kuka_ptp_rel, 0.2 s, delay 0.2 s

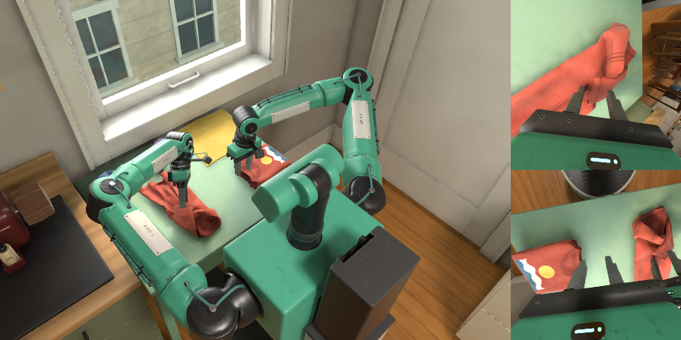R joints 110 47 -104 121 104 -79 72, 478 -168 898, 0 9 -100, 1 100 9, 36. L joints 99 7 -113 75 -62 101 -65, 555 35 812, -42 32 -85, -67 52 53, 43. Torso joints 489. Base. Camera -249 412 1912, 51 -44 -74, -65 -76 1

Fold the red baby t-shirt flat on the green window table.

L: PTP_REL {A1 -0.01, A2 0.03, A3 -0.02, A4 0.06, A5 0.03, A6 0.03, A7 0.05}
